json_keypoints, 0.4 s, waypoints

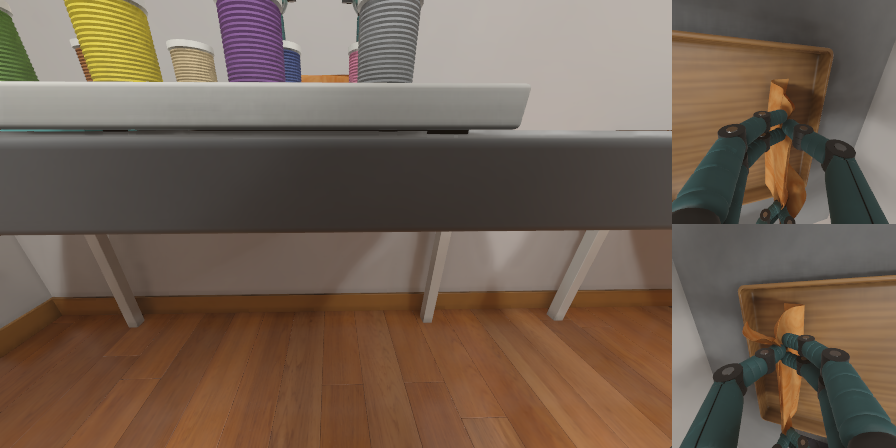R 721 -55 110, 27 0 -96, -96 -3 -27, 0, tips 0 -7 145, 12 6 148, -12 4 147. L 717 112 110, 27 -1 -96, 96 3 27, 0, tips 0 7 145, 12 -5 147, -12 -5 147. Base. Head 0 23. Camera 176 0 2, 92 0 -39, 0 -100 0
{"right": {"points": [688.5, -55.6, 225.5, 730.3, -55.1, 112.6, 711.1, -55.7, 107.2], "thumb": [0.0, -6.7, 145.0], "index": [11.5, 5.6, 147.7], "middle": [-11.5, 3.6, 146.8]}, "left": {"points": [684.3, 113.5, 225.9, 726.2, 112.6, 113.0, 706.9, 112.0, 107.6], "thumb": [0.0, 6.8, 144.7], "index": [11.5, -4.7, 146.7], "middle": [-11.5, -4.8, 146.5]}, "base": [0.0, 0.0, 0.000], "head": [0.002, 0.400]}

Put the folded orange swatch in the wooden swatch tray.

{"right": {"points": [666.8, -48.5, 153.4, 685.5, -47.8, 34.4, 665.6, -48.5, 32.9], "thumb": [0.0, 14.1, 133.6], "index": [11.5, -13.1, 138.2], "middle": [-11.5, -13.0, 138.0]}, "left": {"points": [659.4, 121.7, 153.6, 677.1, 121.5, 34.5, 657.2, 120.7, 33.2], "thumb": [0.0, -12.8, 133.2], "index": [11.5, 12.4, 138.0], "middle": [-11.5, 12.0, 138.0]}}
